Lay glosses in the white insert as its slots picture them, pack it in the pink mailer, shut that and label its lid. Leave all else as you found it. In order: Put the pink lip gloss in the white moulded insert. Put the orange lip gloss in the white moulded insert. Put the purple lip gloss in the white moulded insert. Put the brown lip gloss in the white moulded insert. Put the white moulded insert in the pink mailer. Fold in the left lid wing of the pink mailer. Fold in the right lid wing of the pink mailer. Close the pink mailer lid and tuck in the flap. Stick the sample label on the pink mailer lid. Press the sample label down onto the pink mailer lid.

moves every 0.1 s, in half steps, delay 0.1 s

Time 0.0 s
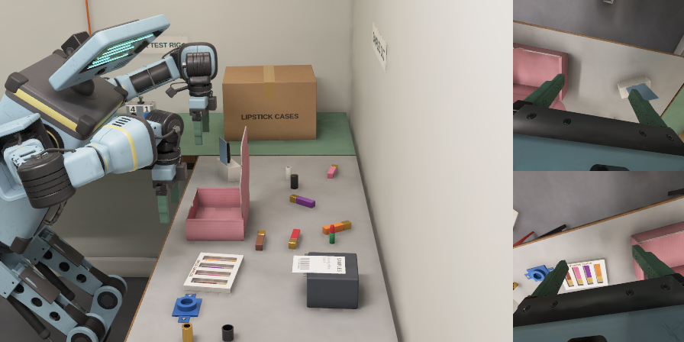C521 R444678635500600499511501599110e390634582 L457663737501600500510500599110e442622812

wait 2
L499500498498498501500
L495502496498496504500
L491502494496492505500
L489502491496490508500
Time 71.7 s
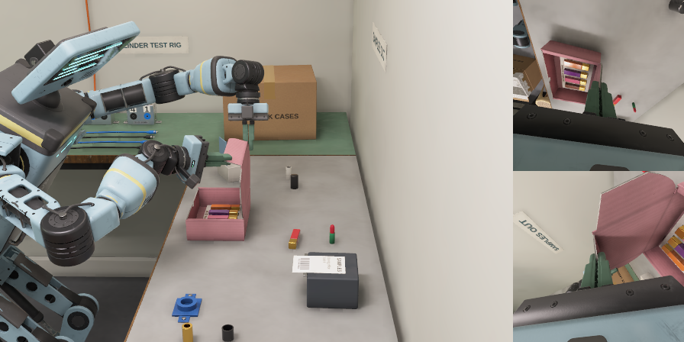C521 R480656665584513552485599501002e400665569 L492666715500595468600498495002e429633773

R499514498497500448500e471594511
R499510498497500465500
R500502500499500496500
R502494499501498526500
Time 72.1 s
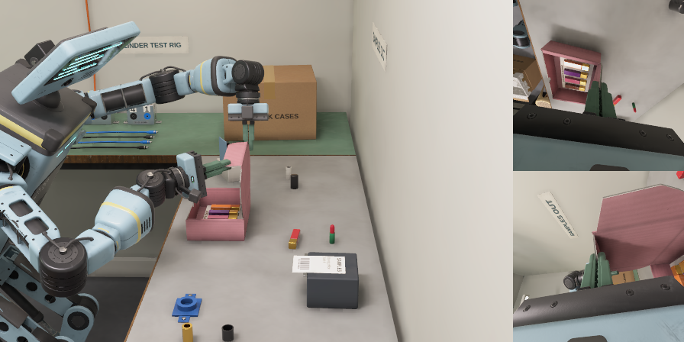C521 R480658665585494552507600500002e396677571 L492666715500595468600498495002e429633773

R502488499502498545500
R504486499504500554500
R504486499505500558500
R504486499504500554500
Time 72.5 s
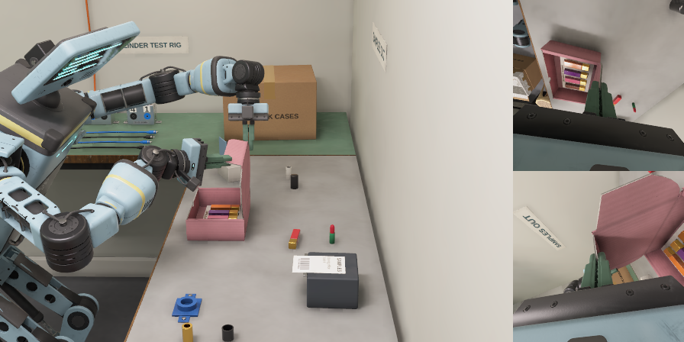C521 R480655665581525553469595502002e401658569 L492666716500594467600499495002e429633773

R502490499503500539500
R500494500503500525514
R500498500501500512500
hold
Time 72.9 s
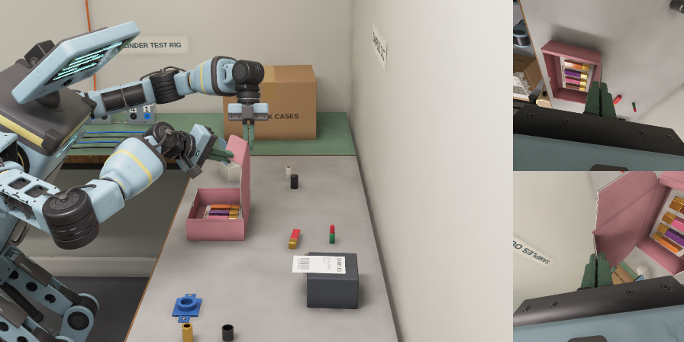C521 R481653665574541553450586503015e403650571 L492666715500594467600499495002e429633773

hold
R496498498
R491494494
R484490487500500503500
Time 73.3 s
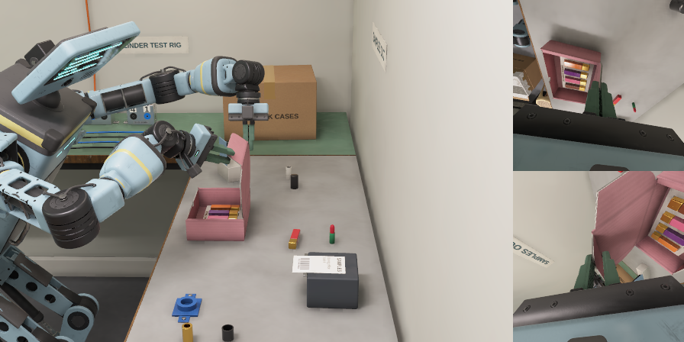C521 R480653664574541553450586503016e403650570 L492666715500594467600499495002e429633773

R479482478500502510500
R484478470498502521504
R498482467495502538500
R514488468493502552503
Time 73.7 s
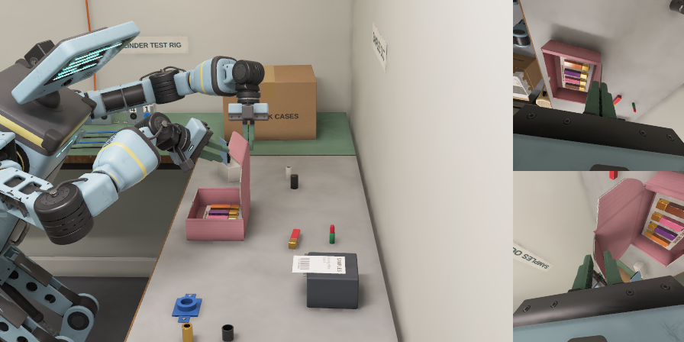C521 R477649658567553551437577502020e401644568 L492666715500594467600499495002e429633773

R524496468490504559500
R527506466490506561503
R526516464489508564500
R524524465488508563503
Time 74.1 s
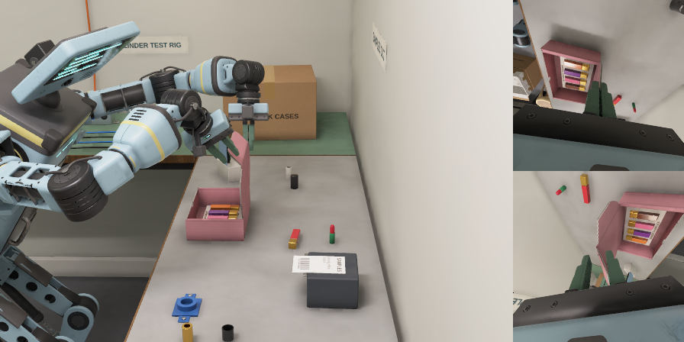C521 R482650651538581544409542501026e409636579 L492666715499594467600499495002e429633773

R520530469486510559500
R515534472484510553500
R509526479489508540500
R507516485493506525500
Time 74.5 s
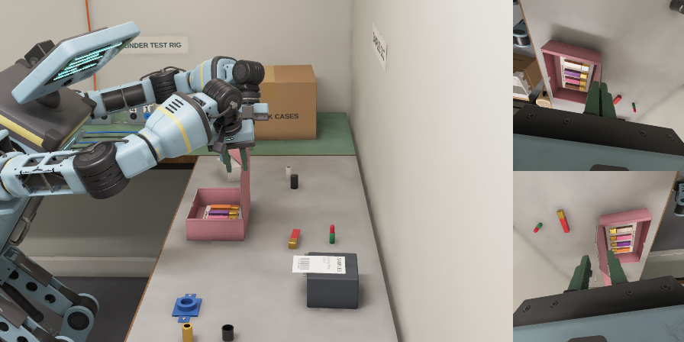C521 R486656646506594535400505504029e418632595 L492666715499594467600499495002e429633773

R504508492495502511500
hold
hold
R500500497
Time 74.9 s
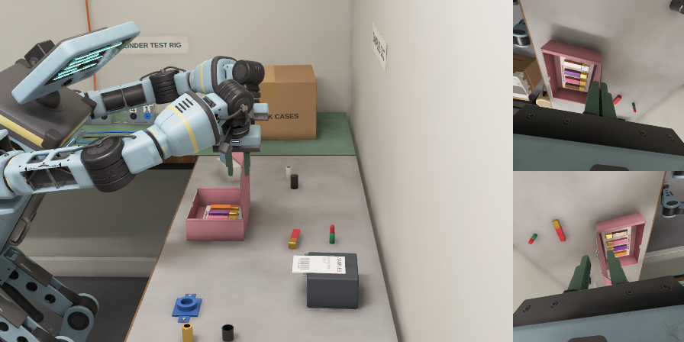C521 R486657645501594533400500505029e419631598 L492666715499594467600499495002e429633773

hold
hold
R502502499
hold
hold
